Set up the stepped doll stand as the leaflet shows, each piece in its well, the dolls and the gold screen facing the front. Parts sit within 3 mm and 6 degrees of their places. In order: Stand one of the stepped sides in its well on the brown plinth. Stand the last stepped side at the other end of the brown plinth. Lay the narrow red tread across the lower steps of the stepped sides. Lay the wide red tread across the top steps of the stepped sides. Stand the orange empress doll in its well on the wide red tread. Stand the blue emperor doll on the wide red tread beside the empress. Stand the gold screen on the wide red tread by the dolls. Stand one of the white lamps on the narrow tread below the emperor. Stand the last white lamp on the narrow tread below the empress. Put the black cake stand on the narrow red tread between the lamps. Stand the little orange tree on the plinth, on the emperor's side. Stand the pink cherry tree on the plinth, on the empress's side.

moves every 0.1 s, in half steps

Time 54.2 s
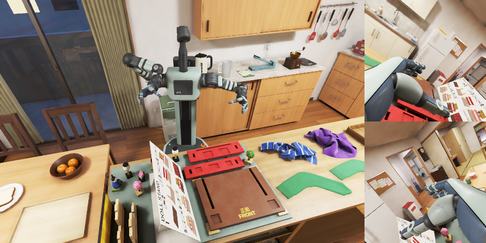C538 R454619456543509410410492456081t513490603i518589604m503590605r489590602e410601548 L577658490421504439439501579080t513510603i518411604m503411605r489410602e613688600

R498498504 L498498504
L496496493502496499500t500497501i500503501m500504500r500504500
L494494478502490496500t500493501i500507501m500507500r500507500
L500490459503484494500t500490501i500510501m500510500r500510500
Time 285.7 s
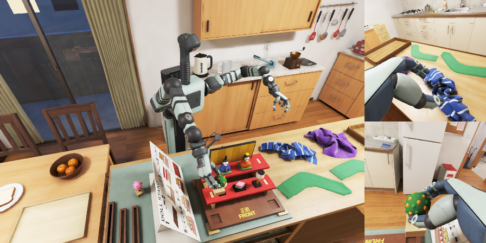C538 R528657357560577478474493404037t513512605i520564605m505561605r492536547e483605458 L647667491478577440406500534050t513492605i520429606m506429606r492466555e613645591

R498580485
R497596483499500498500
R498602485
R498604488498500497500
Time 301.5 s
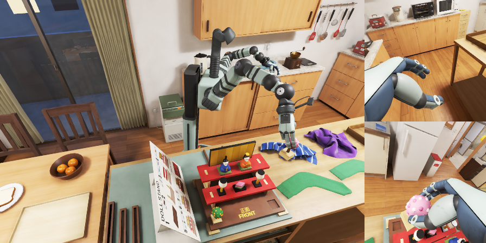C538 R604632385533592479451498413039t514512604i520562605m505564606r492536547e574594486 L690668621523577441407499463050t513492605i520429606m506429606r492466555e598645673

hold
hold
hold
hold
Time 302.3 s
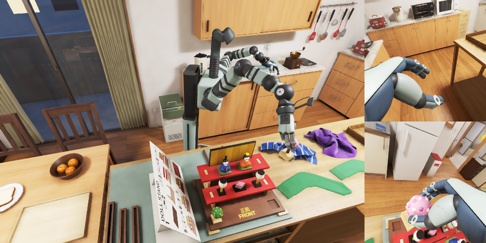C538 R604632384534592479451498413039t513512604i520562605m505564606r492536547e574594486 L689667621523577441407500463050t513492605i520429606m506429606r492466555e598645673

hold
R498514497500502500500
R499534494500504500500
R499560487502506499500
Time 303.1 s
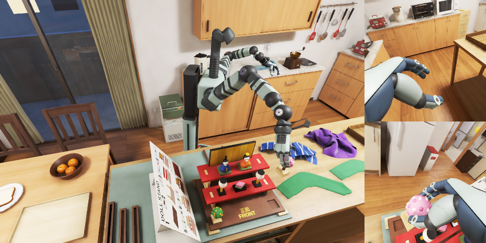C538 R604656378532592477442500419039t513512604i520562605m505564606r492536547e581600480 L689667621523577441407500463050t513492605i520429606m506429606r492466555e598645673

R497600474503514498500
R496600472502516499500
R497600474501516497500
R497600474501514497500e527558459
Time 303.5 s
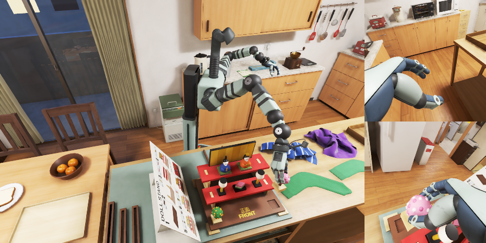C538 R603678372531592475433502426039t513512604i520562605m505564606r492536547e586610472 L689667621523577441407500463050t513492605i520429606m506429606r492466555e598645673

R496598477502514496500e526562460
R495594480503512498500
R497584483502510499500
R499564489499508498500
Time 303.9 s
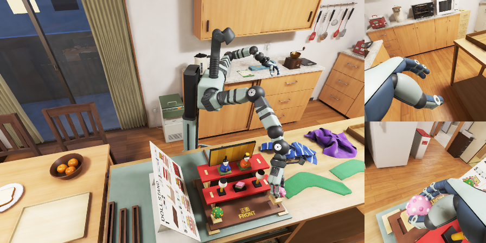C538 R603697368530592474427504431039t513512604i520562605m505564606r492536547e590622464 L689667620523577441407500463050t513492605i520429606m506429606r492466555e598645673

R497542495499506498500
R497518499
R498504501
hold
hold
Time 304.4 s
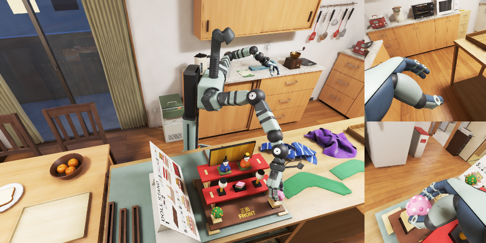C538 R603701368530592473426504433039t513512604i520562605m505564606r492536547e591625462 L689667621523577441407500463050t513492605i520429606m506429606r492466555e598645673

hold
hold
R498498501
R499496503
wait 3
R498506501
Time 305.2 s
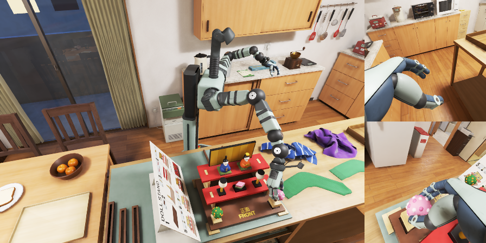C538 R603700368530591473426504433039t513512604i520562605m505564606r492536547e591625462 L689667621523577441407500463050t513492605i520429606m506429606r492466555e598645673

R498510501503498501500
R498514501
R500512500
hold
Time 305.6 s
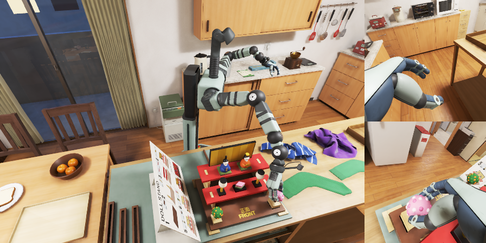C538 R604703368529592474427504432039t513512604i520562605m505564606r492536547e591626462 L689667621523577441407500463050t513492605i520429606m506429606r492466555e598645673

hold
hold
R497500499501498502500
R499504498
R500506500
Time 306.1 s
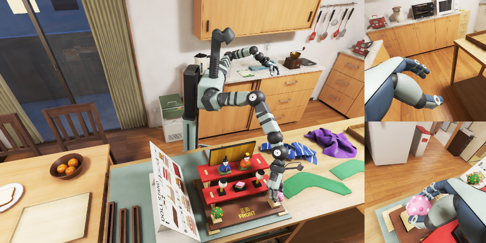C538 R604703368529592475427504432039t513512604i520562605m505564606r492536547e591627461 L689667621523577441407500463050t513492605i520429606m506429606r492466555e598645673

R498506501
hold
hold
hold
R498502501
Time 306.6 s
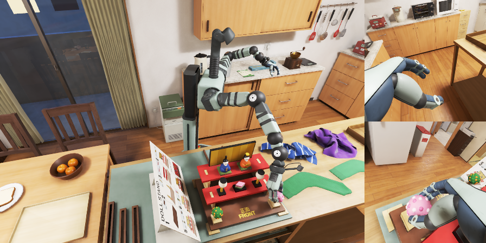C538 R604704368529592475427504432039t513512604i520562605m505564606r492536547e591628461 L689667621523577441407500463050t513492605i520429606m506429606r492466555e598645673

R498504501
R498506501
R497506499t500516498i499493499m500491498
Rt500505500i500498500m500497500
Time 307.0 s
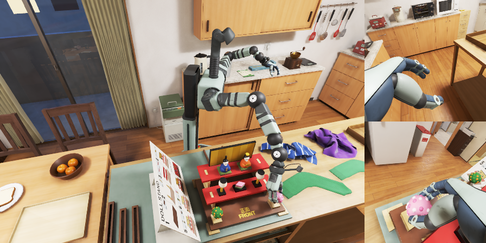C538 R604706368529592475427504432039t513511605i520562605m505564606r492536547e591628461 L689667621523577441407500463050t513492605i520429606m506429606r492466555e598645673

Rt500499500i500501500m500501500
hold
Ri500501500m500501500
Rt501500500i500501500m500501500
Rt500498500i500503500m500503500
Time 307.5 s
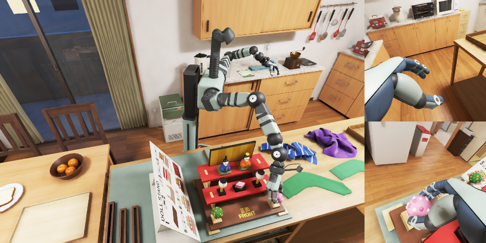C538 R604706368529592475427504432043t513509605i521564605m505566606r492536547e591628461 L689667621523577441407500463050t513492605i520429606m506429606r492466555e598645673

Rt500495500i500508500m500507499r500499502
Rt500496500i500506500m500505499r500499504
Rt500499500r500499504
Rt500501500r500499505
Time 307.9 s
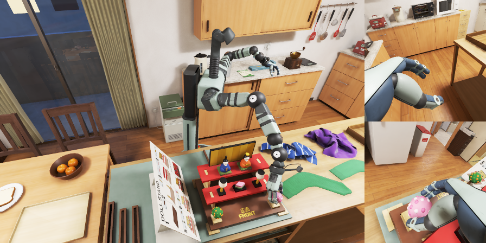C538 R604706368529592475427504432053t513506605i521571605m505572605r492535551e591628461 L689667621523577441407500463050t513492605i520429606m506429606r492466555e598645673

Ri499500500r500499504
Rr500499503
Rm500499500r500500502
hold
R498496501t499499500i500503500m500502500
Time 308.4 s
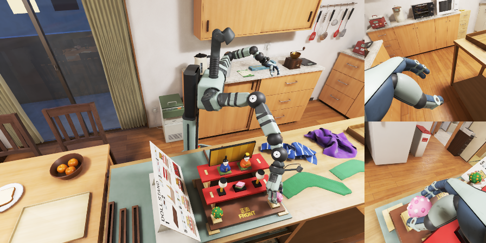C538 R604706368529592475427504432052t513507605i520571605m505571605r492534555e591628461 L689667621523577441407500463050t513492605i520429606m506429606r492466555e598645673

R495484503t499497500i500504500m500504500
R491470508
R488452511
R487438514t500498500i500501500m500501500
